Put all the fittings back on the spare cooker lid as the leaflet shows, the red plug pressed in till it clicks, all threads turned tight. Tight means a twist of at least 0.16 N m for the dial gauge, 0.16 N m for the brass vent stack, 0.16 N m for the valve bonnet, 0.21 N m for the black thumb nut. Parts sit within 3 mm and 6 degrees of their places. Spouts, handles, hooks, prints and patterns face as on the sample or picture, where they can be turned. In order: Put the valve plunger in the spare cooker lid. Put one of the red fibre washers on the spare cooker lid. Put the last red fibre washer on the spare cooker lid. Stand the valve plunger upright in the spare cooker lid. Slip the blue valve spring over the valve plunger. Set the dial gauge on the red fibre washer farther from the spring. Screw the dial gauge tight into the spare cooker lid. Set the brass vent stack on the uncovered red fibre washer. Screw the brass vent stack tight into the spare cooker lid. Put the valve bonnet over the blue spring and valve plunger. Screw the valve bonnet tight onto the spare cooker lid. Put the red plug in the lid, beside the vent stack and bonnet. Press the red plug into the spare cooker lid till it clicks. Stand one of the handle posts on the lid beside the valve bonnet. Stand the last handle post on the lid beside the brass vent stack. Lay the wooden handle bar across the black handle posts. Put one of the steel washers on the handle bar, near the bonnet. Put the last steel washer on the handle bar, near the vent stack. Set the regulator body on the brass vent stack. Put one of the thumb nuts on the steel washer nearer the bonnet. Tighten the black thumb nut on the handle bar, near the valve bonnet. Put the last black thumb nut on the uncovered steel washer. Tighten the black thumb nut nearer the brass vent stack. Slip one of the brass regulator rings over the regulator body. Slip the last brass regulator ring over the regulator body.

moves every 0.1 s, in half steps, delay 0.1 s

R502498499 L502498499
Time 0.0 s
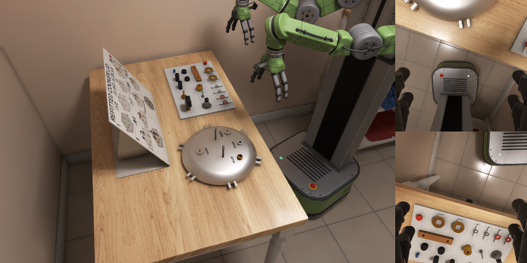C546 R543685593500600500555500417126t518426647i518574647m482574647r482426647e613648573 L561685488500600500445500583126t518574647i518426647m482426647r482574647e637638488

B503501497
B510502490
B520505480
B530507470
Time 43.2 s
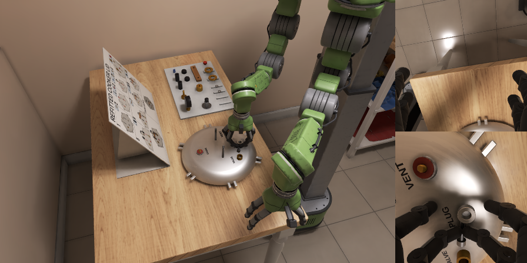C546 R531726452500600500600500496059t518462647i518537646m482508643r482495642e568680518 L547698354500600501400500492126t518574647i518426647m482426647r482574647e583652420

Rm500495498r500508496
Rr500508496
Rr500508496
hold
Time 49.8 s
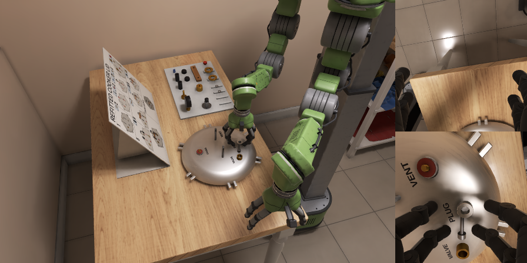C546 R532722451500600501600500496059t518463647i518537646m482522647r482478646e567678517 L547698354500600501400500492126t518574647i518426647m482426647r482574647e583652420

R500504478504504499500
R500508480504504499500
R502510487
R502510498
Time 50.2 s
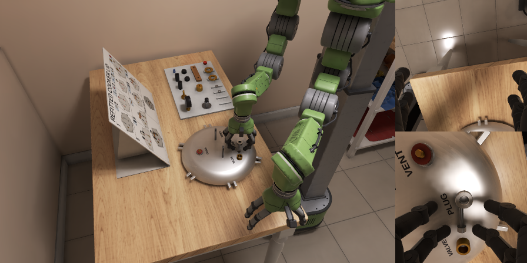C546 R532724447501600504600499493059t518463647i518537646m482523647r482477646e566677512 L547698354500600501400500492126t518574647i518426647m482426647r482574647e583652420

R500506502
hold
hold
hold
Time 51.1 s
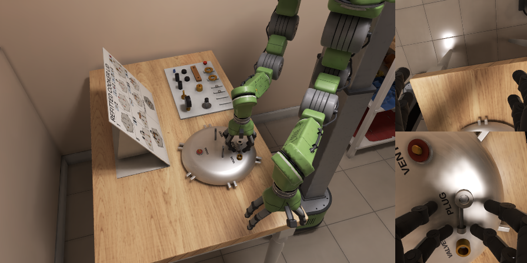C546 R532725447501600503600500493059t518463647i518537646m482519648r482481648e566677512 L547698354500600501400500492126t518574647i518426647m482426647r482574647e583652420

hold
Rm500494500r500505500
Rr500505500
Rm500498500r500503500
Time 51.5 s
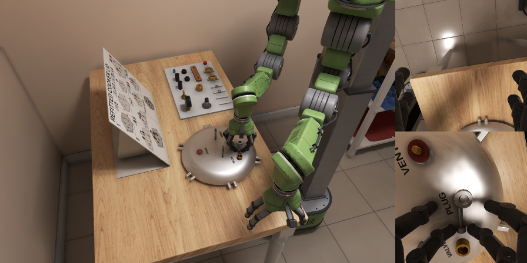C546 R532725447501600503600500493059t518463647i518537646m482514648r482486648e566677512 L547698354500600501400500492126t518574647i518426647m482426647r482574647e583652420

Rm500501501r500500501
hold
hold
R502500502
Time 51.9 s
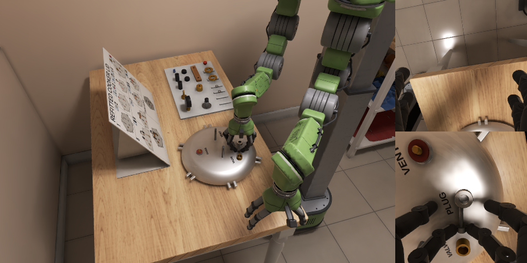C546 R532725447501600503600500493059t518463647i518537646m482514649r482487649e566677512 L547698354500600501400500492126t518574647i518426647m482426647r482574647e583652420

R502500502500500500500
R502498502
R501496504m500499500
R500490502508500499500m500498500r500501500
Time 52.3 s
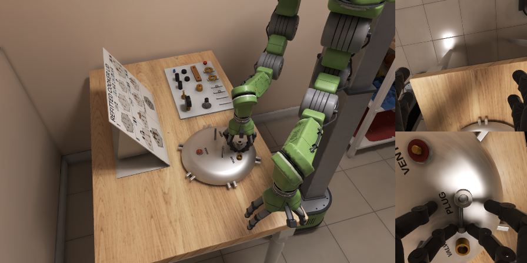C546 R532724447501600503600500493059t518463647i518537646m482515649r482486649e566677512 L547698354500600501400500492126t518574647i518426647m482426647r482574647e583652420

R502486498518500499500
R501488496520500500500
R502494500512500500500
hold
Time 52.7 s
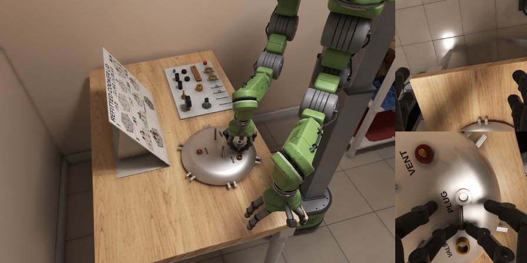C546 R532722446501599515600500493059t518463647i518537646m482513649r482487649e564672506 L547698354500600501400500492126t518574647i518426647m482426647r482574647e583652420

hold
Rm500505499r500495499
hold
hold
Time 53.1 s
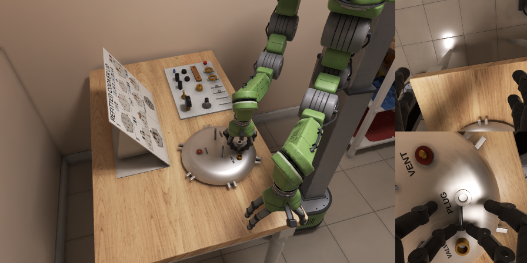C546 R532722447501599515600500493059t518463647i518537646m482516648r482484648e564672506 L547698354500600500400500493126t518574647i518426647m482426647r482574647e583652420

Rm500504499r500496499
Rm500504499r500497499
Rm500502499r500498499
Rm500501499r500499499
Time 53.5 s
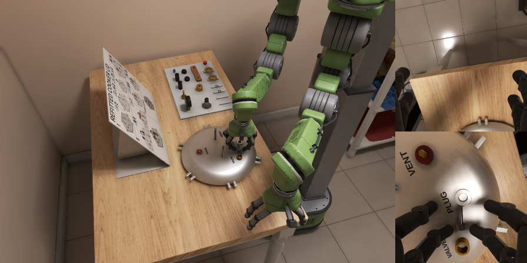C546 R532722447501599515600500493059t518463647i518537646m482520647r482481647e564672506 L547698354500600501400500492126t518574647i518426647m482426647r482574647e583652420

hold
hold
R501500504492500501500
R501502504486500500500
R501504506482500501500
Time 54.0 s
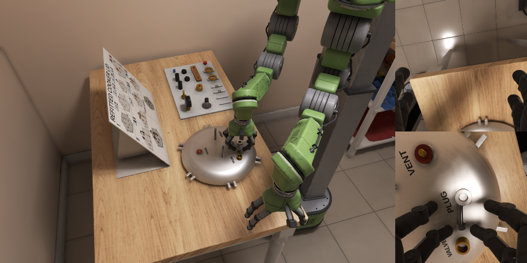C546 R532723447501600510600499493059t518463647i518537646m482520647r482481647e565674509 L547698354500600501400500492126t518574647i518426647m482426647r482574647e583652420

R501504508482500503500
R503504506488500502500
R502504502494500501500
R502504502
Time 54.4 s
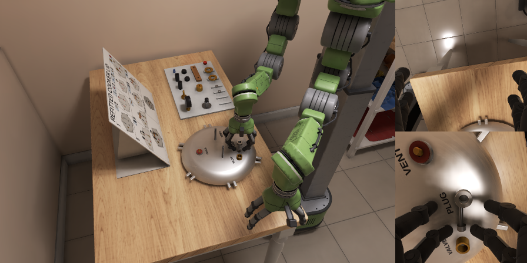C546 R532724447500600500600500493059t518463647i518537646m482520647r482481647e566678514 L547698354500600501400500492126t518574647i518426647m482426647r482574647e583652420

hold
R500500502
hold
hold
hold
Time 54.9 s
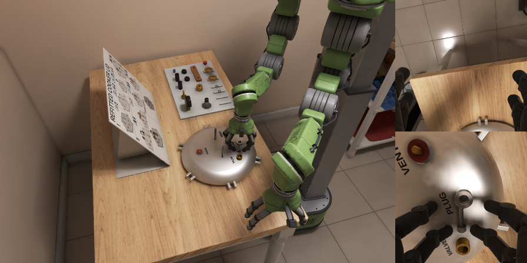C546 R532724447500600500600500493059t518463647i518537646m482520647r482481647e567678514 L547698354500600501400500492126t518574647i518426647m482426647r482574647e583652420

R502500502
R502502502
hold
hold
hold
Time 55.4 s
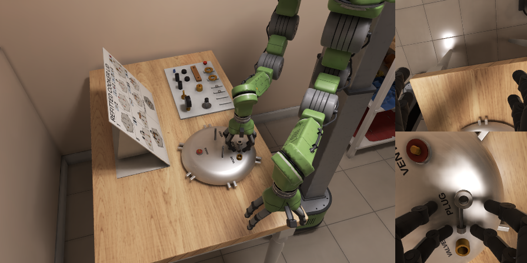C546 R532725447500600501600500493059t518463647i518537646m482520647r482481647e567678514 L547698354500600501400500492126t518574647i518426647m482426647r482574647e583652420

Rm500491501r500509501
hold
Rm500490500r500509500
Rr500506499
Rm500491497r500509497
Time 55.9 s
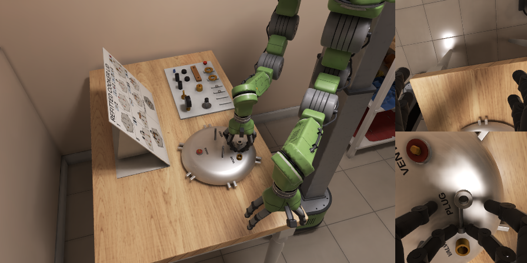C546 R532725447500600500600500493059t518463647i518537646m482513648r482487648e567678514 L547698354500600501400500492126t518574647i518426647m482426647r482574647e583652420

Rm500487495r500514495
Rm500484494r500515495
Rm500484493r500515494
Rm500484493r500516493
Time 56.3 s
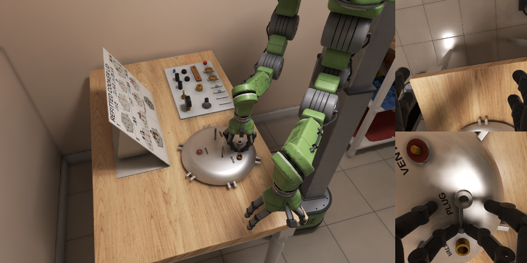C546 R532725447500600500600500493059t518463647i518537646m482512648r482488648e567678514 L547698354500600501400500492126t518574647i518426647m482426647r482574647e583652420

Rm500484493
hold
hold
R502496502
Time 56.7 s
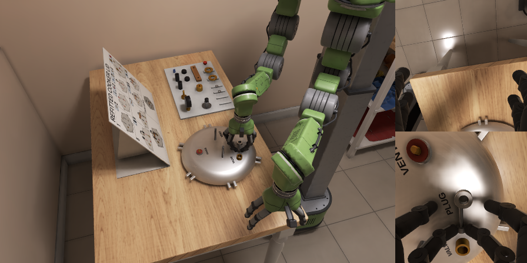C546 R532725447500600500600500493059t518463647i518537646m482512648r482488648e567678514 L547698354500600501400500492126t518574647i518426647m482426647r482574647e583652420

R502492502
R502488500508500499500
R500486498518500499500
R501488496526500499500
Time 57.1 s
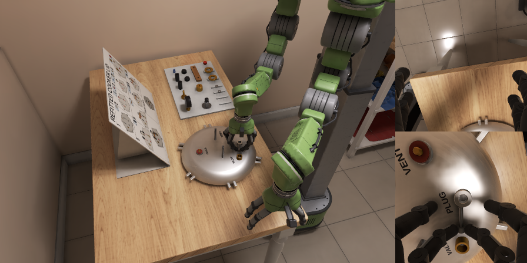C546 R532723447500600507600500493059t518463647i518537646m482512648r482488648e565675510 L547698354500600500400500492126t518574647i518426647m482426647r482574647e583652420

R504490497530500499500
R504494499532500498500
R504498501528500497500
R505502503516500499500
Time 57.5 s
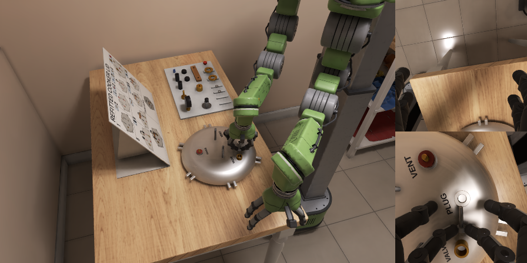C546 R532722446502596527600500493059t518463647i518537646m482512648r482488648e563668501 L547698354500600501400500492126t518574647i518426647m482426647r482574647e583652420

R505504505
R505506505
R503504506
hold
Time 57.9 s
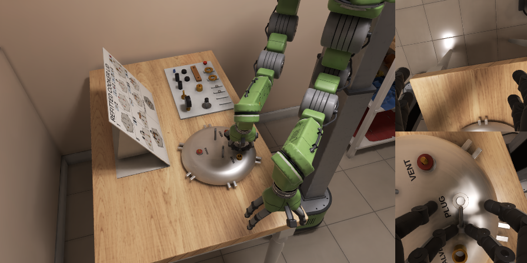C546 R533723447502595532600500493059t518463647i518537646m482512648r482488648e563665498 L547698354500600500400500492126t518574647i518426647m482426647r482574647e583652421

R500500502
hold
R502498502
Rm500506500r500494500
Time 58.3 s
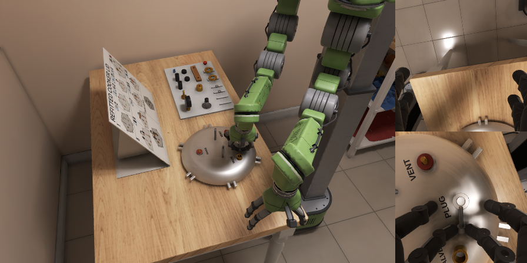C546 R533723447502595531600500493059t518463647i518537646m482512648r482488648e563666498 L547698354500600501400500492126t518574647i518426647m482426647r482574647e583652420

Rm500509500r500491500
Rm500508499r500492499
Rm500507500r500493500
Rm500501500r500499500
